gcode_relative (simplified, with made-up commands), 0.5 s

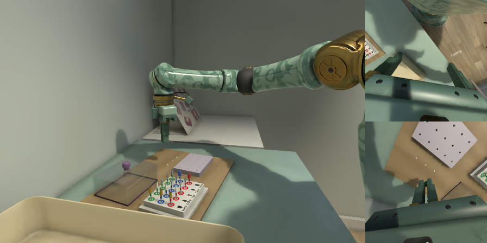R 377 -626 97, 0 -1 -100, 0 100 -1, 7. L 285 1 319, 0 0 -100, 0 100 0, 110. Base. Camera 611 65 335, -39 -89 -24, -92 40 0

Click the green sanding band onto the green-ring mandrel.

T1 G91 G1 X27.8 Y114.4 Z1.0 A0.0 B0.0 C0.0 S0.2
